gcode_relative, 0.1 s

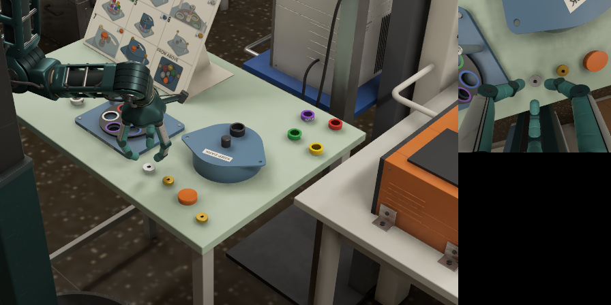R 197 -178 938, 2 -1 -100, -87 -48 -1, 40, tips 0 -28 153, 24 14 153, -24 14 152. Base. Camera -810 -1092 1979, 65 45 -61, 57 -82 1

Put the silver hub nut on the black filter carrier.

G91 G1 X0.3 Y0.4 Z-2.7 A0.2 B0.1 C-0.5 S39.6
